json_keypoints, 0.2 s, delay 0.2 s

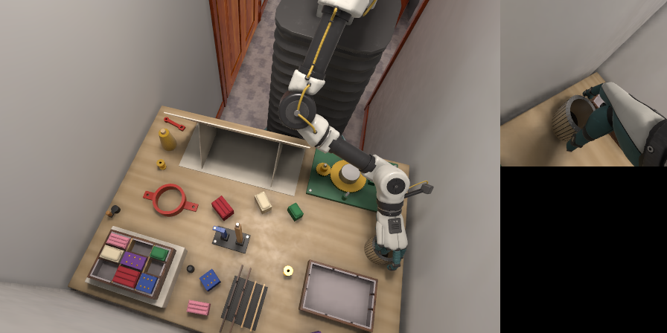R 346 -587 65, 8 -14 -99, 49 -86 16, 96, tips 15 -11 123, 23 103 125, 7 105 125, -10 40 66, -21 39 59. Base. Camera 52 -899 953, -18 40 -90, 92 39 -1
{"arm": {"points": [336.0, -570.3, 183.1, 317.4, -537.7, 55.2, 374.0, -637.2, 74.3], "thumb": [14.7, -10.7, 123.5], "index": [23.2, 102.7, 125.3], "middle": [6.6, 104.7, 125.4], "ring": [-10.2, 40.4, 66.1], "little": [-21.2, 39.3, 59.5]}, "base": [0.0, 0.0, 0.000]}

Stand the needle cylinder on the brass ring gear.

{"arm": {"points": [336.1, -569.9, 177.5, 317.6, -537.4, 49.6, 374.2, -636.8, 68.7], "thumb": [14.8, -7.7, 124.2], "index": [23.7, 102.1, 125.3], "middle": [6.6, 102.1, 125.5], "ring": [-10.2, 40.4, 65.5], "little": [-21.5, 39.3, 58.8]}, "base": [0.0, 0.1, 0.000]}
